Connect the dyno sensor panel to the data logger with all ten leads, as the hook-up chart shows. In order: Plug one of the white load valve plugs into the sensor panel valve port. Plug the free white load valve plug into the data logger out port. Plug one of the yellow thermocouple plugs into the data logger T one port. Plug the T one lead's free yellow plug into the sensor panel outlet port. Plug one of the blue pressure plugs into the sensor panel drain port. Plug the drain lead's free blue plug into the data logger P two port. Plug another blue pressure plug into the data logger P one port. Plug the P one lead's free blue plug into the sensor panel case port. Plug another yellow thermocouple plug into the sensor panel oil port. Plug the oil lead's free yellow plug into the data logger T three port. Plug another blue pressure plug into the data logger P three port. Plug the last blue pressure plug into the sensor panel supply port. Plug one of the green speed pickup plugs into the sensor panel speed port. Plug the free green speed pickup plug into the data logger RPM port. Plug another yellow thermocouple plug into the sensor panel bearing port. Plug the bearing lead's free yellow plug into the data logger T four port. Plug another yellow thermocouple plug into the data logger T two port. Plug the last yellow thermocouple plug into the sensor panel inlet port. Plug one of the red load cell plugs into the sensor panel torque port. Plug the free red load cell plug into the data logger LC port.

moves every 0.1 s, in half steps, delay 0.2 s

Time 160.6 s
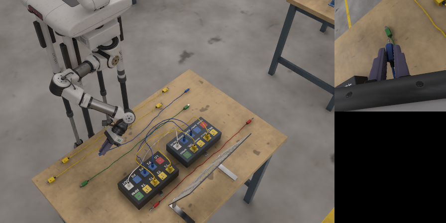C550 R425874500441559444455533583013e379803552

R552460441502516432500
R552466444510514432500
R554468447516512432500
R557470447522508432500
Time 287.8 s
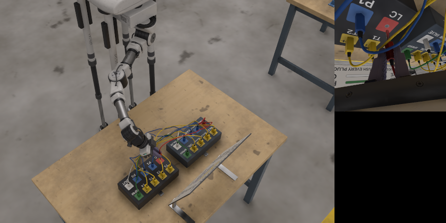C550 R498879501559581500501499600014e442831589

R499502501500502500500
R497504503
R497506503
R499508501
R500512500
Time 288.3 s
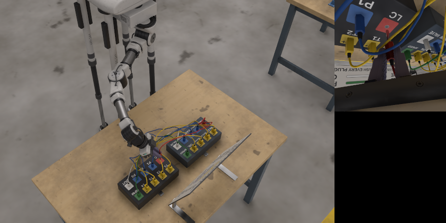C550 R498879501559581500501499600014e442831589

R500514500
R500512500499500501500
R499512499
hold
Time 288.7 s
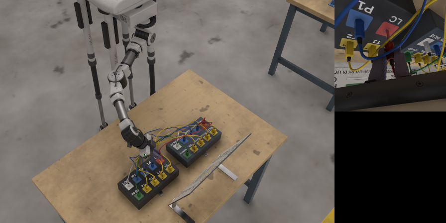C550 R498882502559581500502499600014e441832589

R499504499501500501500
hold
hold
hold
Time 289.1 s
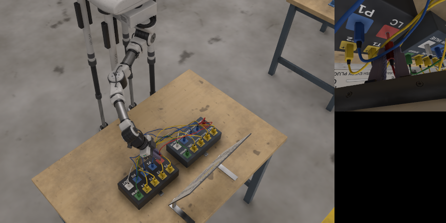C550 R498883501559581499502500600014e442833589

R499510501
R497518500
R497524500
R499528499
